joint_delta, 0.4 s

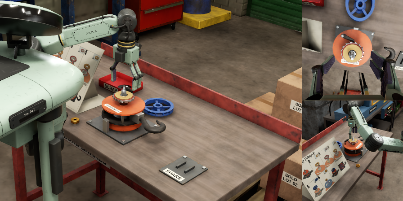R joints -55 112 67 100 -117 -107 129, 668 -1 188, 0 0 -100, -4 -100 0, 95. Torso joints 608. Base. Camera -752 -965 1009, 76 45 -46, 53 -84 5

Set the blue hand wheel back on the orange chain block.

R605518568339536497501459
